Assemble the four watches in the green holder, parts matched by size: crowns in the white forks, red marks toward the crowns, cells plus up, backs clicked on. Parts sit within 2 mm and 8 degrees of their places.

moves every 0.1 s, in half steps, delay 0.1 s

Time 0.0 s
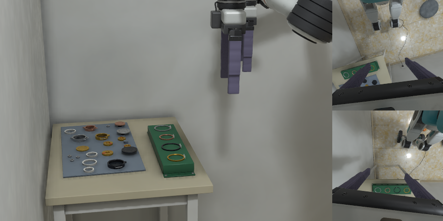C517 R556588646500600500501500400128e620527684 L536578559500600500502500400128e565529493

hold
B500500495
B500500483
B500500467
R502500502 B500500452
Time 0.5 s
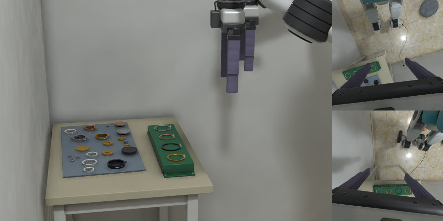C517 R559588649500600500498500400128e623527685 L536578563500600500498500400128e564529494

L502500504 B500500441
R502500502 B500500435
B500500434
B500500437
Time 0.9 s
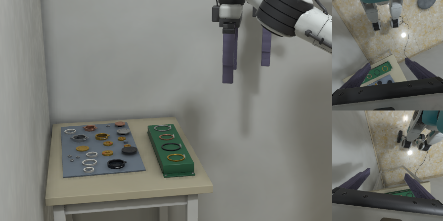C517 R578588664500600500479500402128e646527687 L539578584500600500480500402128e555529510

B500500443
B500500454
B500500469
R498500498 L498500498 B500500485
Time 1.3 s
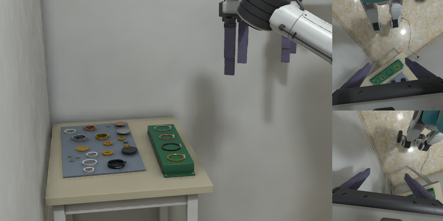C517 R596588674499600500464500407128e669528685 L545578601500600500464500407128e548529527

R496500498 B505500497
L498500498 B516500501
B530500501
B543500500
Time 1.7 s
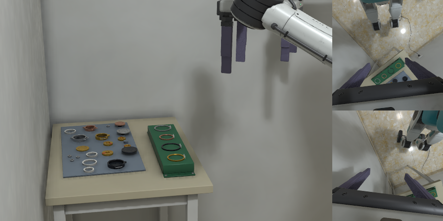C517 R593587676499600500462500407128e669527685 L542578603500600500463500407128e544528530

B553500500
B558500499
B558500499
B555500500
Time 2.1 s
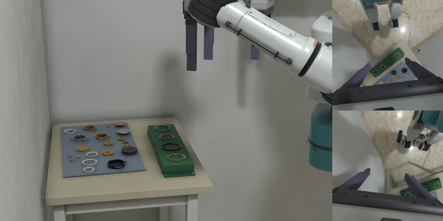C517 R571588685500600500462500407128e648527694 L519578613500600500463500407128e524528538

B549500500
B539500500
B527500500
B513500500
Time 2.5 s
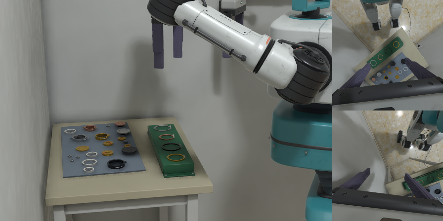C517 R552588693500600500462500407128e628527702 L500579620501600500463500407128e503529547

B502500503
B498500512
B499500524
L496502498 B500500535
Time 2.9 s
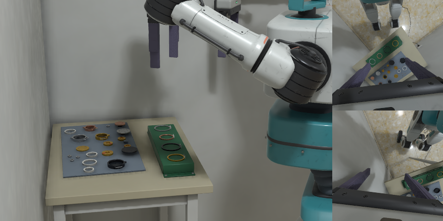C517 R548587692500600500465500406128e623527703 L498578618500600500465500406128e501529546

B500500544
R498500498 B500500553
B501500561
B501500567
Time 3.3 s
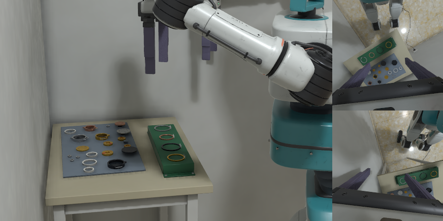C517 R531588683500600500479500402128e606527705 L493578603500600500479500402128e506529533

L498500498 B500500571
B500500575
B500500577
B500500576
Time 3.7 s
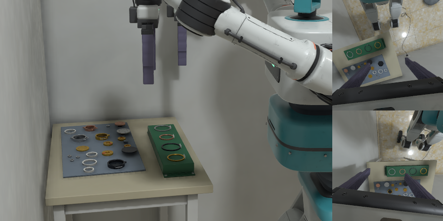C517 R509588665500600500501500400128e577527703 L489578578500600500502500400128e517529513

B500500574
B500500571
B500500567
B500500560
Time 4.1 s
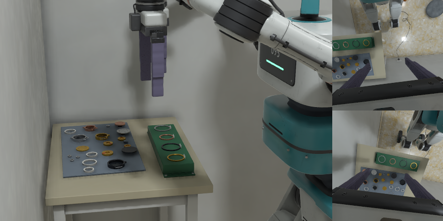C517 R491588642500600500524500403128e548527695 L492578553500600500524500403128e534529496

B500500552
L500500502 B500500543
B500500534
R500500502 L500500502 B500500523
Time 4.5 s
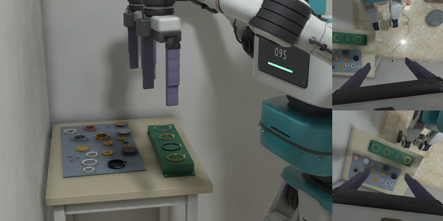C517 R482588625500600500539500408128e529527685 L496579536500600500539500408128e548529486

B500500512
R502500504 L500500502
hold
R500500500
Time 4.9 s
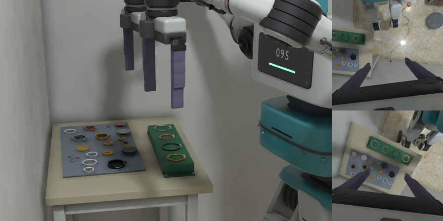C517 R481588621500600500542500409128e525527682 L498579533500600500542500409128e552529484

L500500500
hold
hold
R495520492500500500460
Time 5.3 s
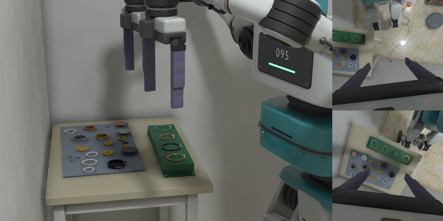C517 R481588621500600500541500409128e525527682 L498579533500600500542500409128e552529484

R487544483500502500460
R480566475500502500460
R474580466500504500500
R470592462500504500460
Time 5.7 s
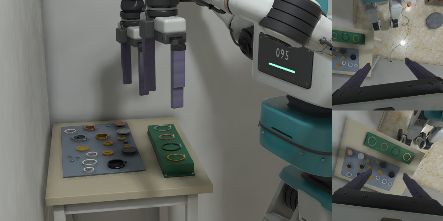C517 R477599617500600500540500408105e521527679 L498578534500600500542500409128e552529484

R469600460498504502470
R467602458498504502500
R467600458
R470592462498502502500
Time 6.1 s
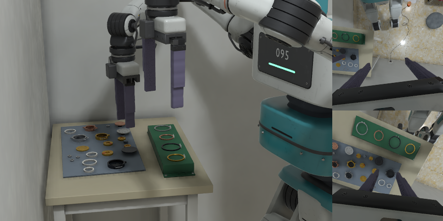C517 R471621608501600501538501407064e510527668 L498578534500600500542500409128e552529484

R474582466498504502500
R478566472
R483546479498502502500
R491524489
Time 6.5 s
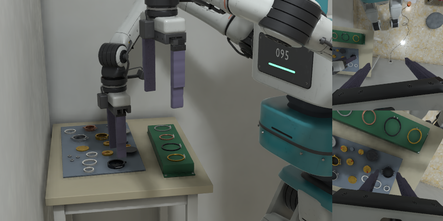C517 R466638601501600501536500407064e500531656 L498579533500600500542500409128e552529484

hold
hold
hold
hold
R498516500
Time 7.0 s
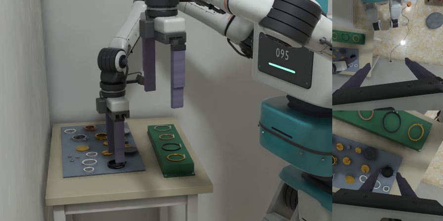C517 R465640600500600500536500407064e498532655 L498579534500600500542500409128e552529484

R498532500
R500528502
R500514502
R500506500
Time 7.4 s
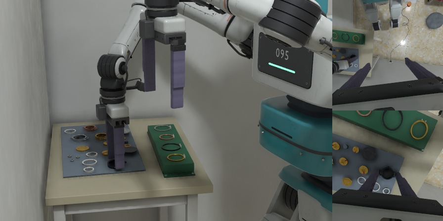C517 R464644601500600500536500407064e497534653 L498579533500600500542500409128e552529484

hold
hold
R500498500500498500488
hold
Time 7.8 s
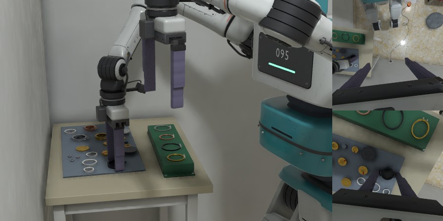C517 R464645601500600500535500407064e497535653 L498579533500600500542500409128e552529484

R500500500
hold
hold
hold
R500486500
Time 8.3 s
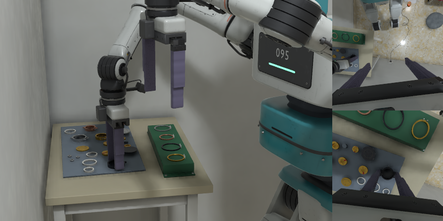C517 R464645601500600500536500407056e497535653 L498579533500600500542500409128e552529484

R504470502500502500500
R520462507500504500500
R537462517500506500500
R558468528500510500500
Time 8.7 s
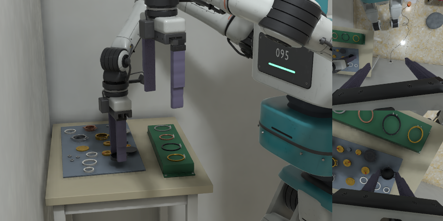C517 R467639602500600500534500406056e499532656 L498579533500600500542500409128e552529484

R576474535502512500500
R588480540502512498500
R593488542500514498500e551508570
R590496540500514498500
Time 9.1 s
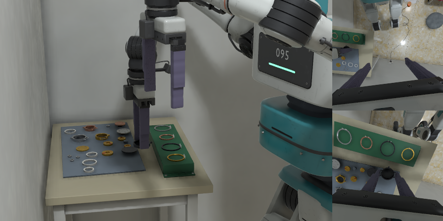C517 R485633610499600500526500403056e509528668 L498579533500600500542500409128e552529484

R580500537502512498500
R560500530502510498500
R543500521
R523500512502504498500
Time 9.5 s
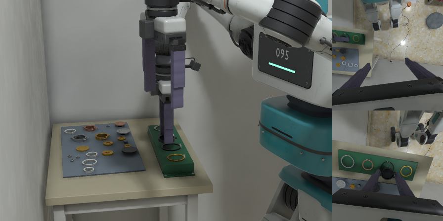C517 R500633617499600499517500402056e519533682 L498579533500600500542500409128e552529484

hold
hold
R500500500
hold
hold
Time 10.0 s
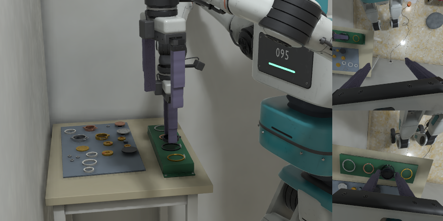C517 R502633618500600500516500401056e521533683 L498579534500600500542500409128e552529484

hold
R500518500500498500500
R500534500
R500528500
R500514500498500502510
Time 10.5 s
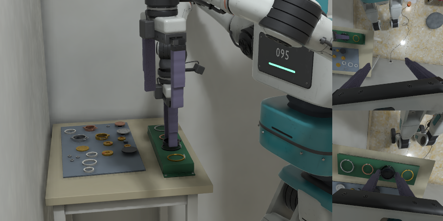C517 R502637618500600501517500401056e519534682 L498579534500600500542500409128e552529484

R500504500498500500505
R500500500500500500500
hold
hold
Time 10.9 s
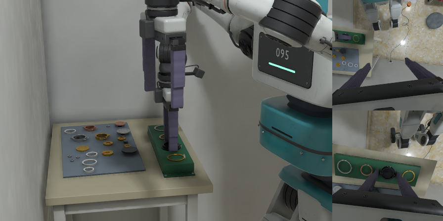C517 R502639618500600500517500401066e518535682 L498578534500600500542500409128e552529484

hold
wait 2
R500484500
R498472502500502500500
R483476513500518500500
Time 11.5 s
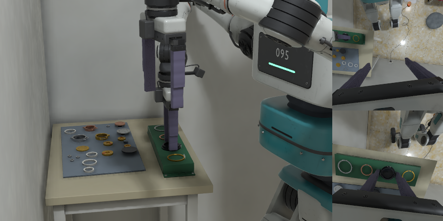C517 R502637618500600500517500401061e519535682 L498579533500600500542500409128e552529484

R464488530500536500491
R445494548500556500500
R430496561500574500500e525506518
R419500571500584500500e517498509
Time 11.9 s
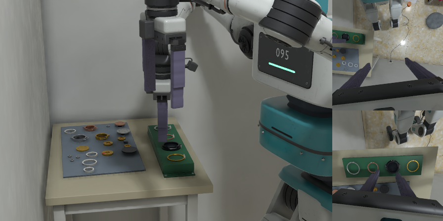C517 R495634624500600500490500400060e524537687 L498579533500600500542500409128e552529484

R413504576502590500500
R411506578502592500500
R411508578502592500500
R411512576502592500500
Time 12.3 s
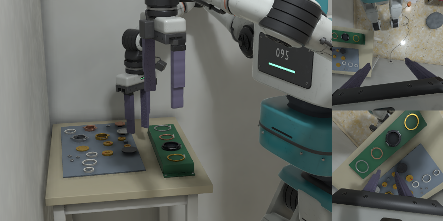C517 R476634640500600499430500429052e526538688 L498579533500600500542500409128e552529484

R411514576502592502500
R411514578502594502500e462504475
R411512576502592502500
R415512568502584502500
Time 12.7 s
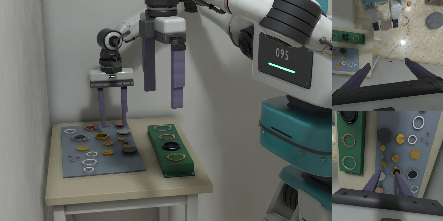C517 R456637658501600500400501494052e519541685 L498578534500600500542500409128e552529484

R426512561502574502500
R441508546502558502500
R456506531500540502500
R475504516500522502500
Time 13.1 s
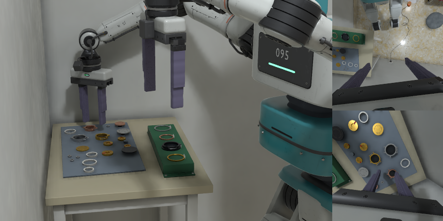C517 R440639672501600500413501549052e509543677 L498579534500600500542500409128e552529484

hold
hold
hold
hold
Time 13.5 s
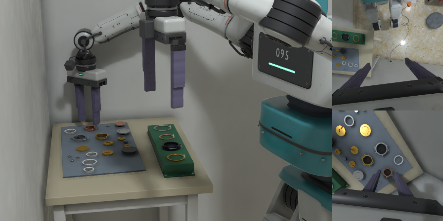C517 R437640674500600500418501557052e506544675 L498578533500600500542500409128e552529484

R502518500
R504532500
R502528498
R500514498
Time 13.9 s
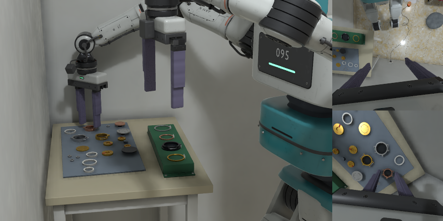C517 R437643674500600500418500557052e506545675 L498579533500600500542500409128e552529484

hold
R500500500
R500500500500500500489
hold
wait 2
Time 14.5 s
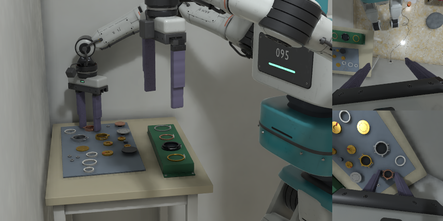C517 R437645674500600500418500557052e506546674 L498579534500600500542500409128e552529484

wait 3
R500500500500500500496
hold
hold
R500484500
R502468498
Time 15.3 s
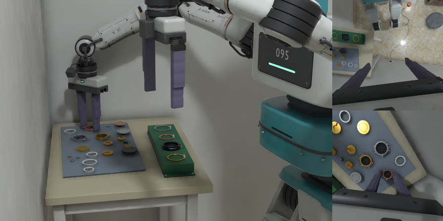C517 R437645674500600500418500557044e505546674 L498579533500600500542500409128e552529484

R521464489500508500500
R542464477500516500500
R563466464500522500500
R579472453500528498500
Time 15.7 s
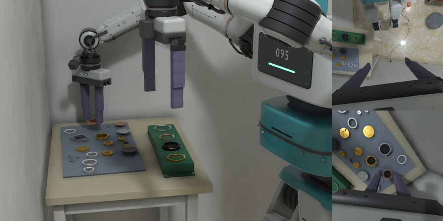C517 R442638671499600500422500562044e511541678 L498579533500600500542500409128e552529484

R592480446500534498500
R598486444500538498500e552444507
R600494443500538498500
R602498441500538498500
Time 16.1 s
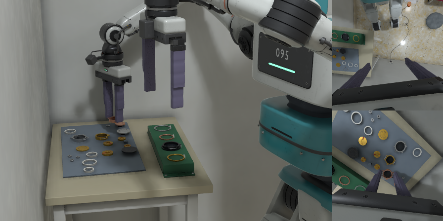C517 R461633660499600500439499579044e524531684 L498579534500600500542500409128e552529484

R602500441498538498500
R600500443498538498500
R592498446500534498500
R581500453500530498500e520462475
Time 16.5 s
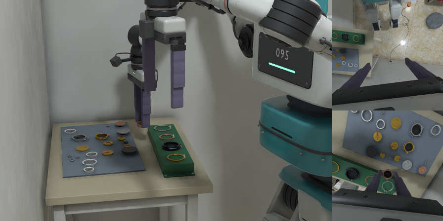C517 R484633647499600500465500594044e532518679 L498579534500600500542500409128e552529484

R565500462498526498500e518486495
R546500473498518498500e513502511
R523500486500508500500e505506508
R506500496500502500500
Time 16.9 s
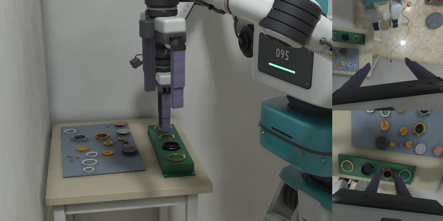C517 R499633638500600500483500599044e536513677 L498578534500600500542500409128e552529484

hold
hold
hold
hold
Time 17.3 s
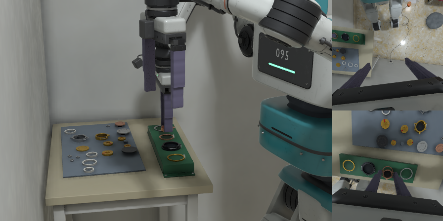C517 R499633638500600500484500599044e536514678 L498579534500600500542500409128e552529484

R500520498
R500536498
R498530500
R498514500500502500510
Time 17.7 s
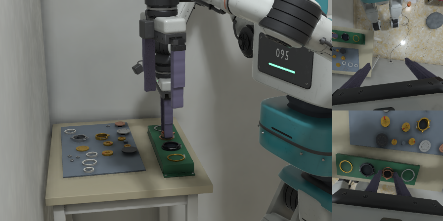C517 R499638637500600500484500599044e533515677 L498579533500600500542500409128e552529484

R500504500500502500505
hold
hold
hold
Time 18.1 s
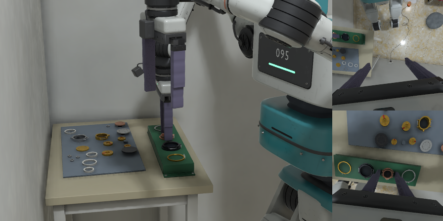C517 R499639637500600500485500599054e531516677 L498579533500600500542500409128e552529484

hold
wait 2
R500484500
R498470500500498502500
R482474507
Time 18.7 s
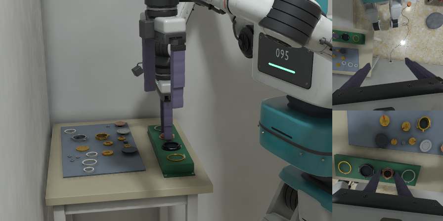C517 R499637637500600500485500599049e532515677 L498579534500600500542500409128e552529484

R461488513500496500507
R437496520500492498500
R420498525500490500500
R410502530500490500500
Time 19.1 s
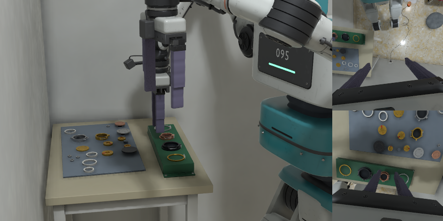C517 R491634640500600500481500598049e533517679 L498579534500600500542500409128e552529484

R404506534500490500500
R402512533500490500500
R402516531500490502500e448544493
R408518530502490502500
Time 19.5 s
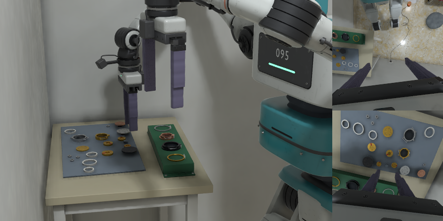C517 R470635647501600499473501596056e524528682 L498579534500600500542500409128e552529484

R418518527502490502500
R437516520500492502500
R453512515
R473506508
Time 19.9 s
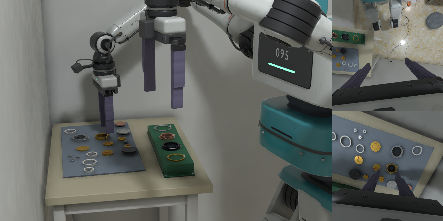C517 R452639653501600500467501594056e513536678 L498579533500600500542500409128e552529484

R492502501
R500500498500498502500
hold
R500500500
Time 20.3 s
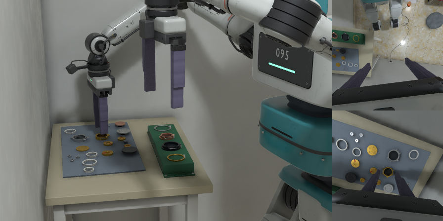C517 R449639654500600500466500594056e511537677 L498579533500600500542500409128e552529484

hold
hold
R500518500
R498532500
R500528500
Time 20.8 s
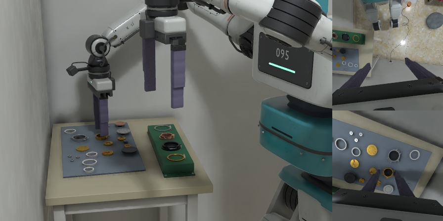C517 R449642654500600500465500594056e511537677 L498578533500600500542500409128e552529484

R500514500
hold
hold
R500500500500502500489
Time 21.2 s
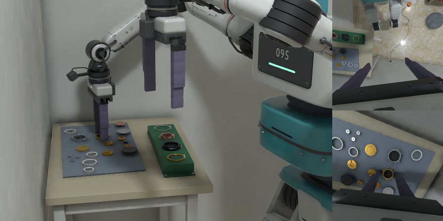C517 R449645654500600500465500594056e510539676 L498579534500600500542500409128e552529484

hold
hold
hold
hold
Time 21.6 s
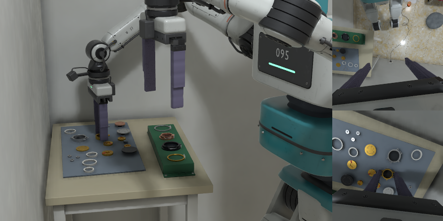C517 R449645654500600500466500594048e510539676 L498579534500600500542500409128e552529484

hold
R500484500500500500496
R502470498
R515464485
R532464470502502500500
